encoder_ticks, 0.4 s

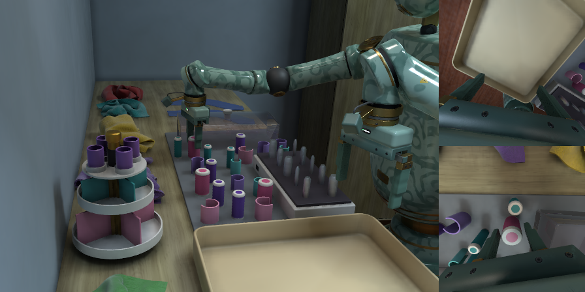R joints 77 26 -49 58 98 -125 47, 645 -281 842, 0 0 -100, 28 -96 0, 51. L joints 82 73 -51 120 151 -143 123, 415 364 994, 0 1 -100, 35 -94 -1, 110. Torso joints 241. Base. Camera 797 1010 1331, -17 -92 -36, -99 16 4
2925,2341,1494,2704,3169,626,2588,51,2984,2884,1473,3415,3772,417,3445,110,241,0,0,2048

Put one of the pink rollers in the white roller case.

2925,2341,1494,2705,3170,624,2590,30,2984,2884,1473,3415,3772,417,3445,110,241,0,0,2048
